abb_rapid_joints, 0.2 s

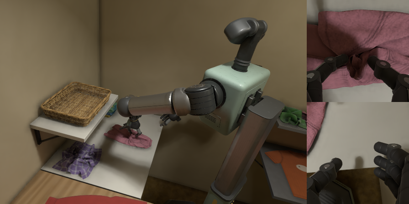R joints -7 25 -21 105 -27 -43 118, 496 -125 887, 54 34 -77, 53 -85 0, 50, tips 0 -34 145, 23 33 147, 0 33 146, -23 33 147. L joints 62 24 -96 69 -55 -13 144, 551 111 851, 6 -16 -99, -97 -24 -2, 30, tips 0 25 145, 23 -103 129, 0 -23 146, -23 -103 129. Torso joints 924. Base. Camera -250 872 1833, 56 -64 -53, -69 -71 13
T_ROB_R: MoveAbsJ [-6.8,24.8,-21.1,104.6,-27.2,-42.9,118.0], vmax, fine, tool0;
T_ROB_R: g_MoveTo 49.6;
T_ROB_R: Set_thumb [0.0,-34.3,145.0];
T_ROB_R: Set_index [23.0,32.9,146.6];
T_ROB_R: Set_middle [0.0,33.1,146.4];
T_ROB_R: Set_ring [-23.0,33.2,146.5];
T_ROB_L: MoveAbsJ [62.1,24.2,-96.1,69.3,-55.2,-12.7,144.0], vmax, fine, tool0;
T_ROB_L: g_MoveTo 29.5;
T_ROB_L: Set_thumb [0.0,24.5,144.6];
T_ROB_L: Set_index [23.0,-102.6,129.2];
T_ROB_L: Set_middle [0.0,-22.7,146.4];
T_ROB_L: Set_ring [-23.0,-102.6,129.2];
Set_torso [924.4];
Set_base [0.0,0.0,0.0];

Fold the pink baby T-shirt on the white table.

T_ROB_R: Set_thumb [0.0,-34.7,145.0];
T_ROB_R: Set_index [23.0,33.3,146.7];
T_ROB_R: Set_middle [0.0,32.5,146.8];
T_ROB_R: Set_ring [-23.0,32.6,146.9];
T_ROB_L: g_MoveTo 22.7;
T_ROB_L: Set_thumb [0.0,20.6,144.6];
T_ROB_L: Set_index [23.0,-102.7,129.1];
T_ROB_L: Set_middle [0.0,-18.8,146.3];
T_ROB_L: Set_ring [-23.0,-102.1,129.1];
Set_base [0.1,0.1,0.0];
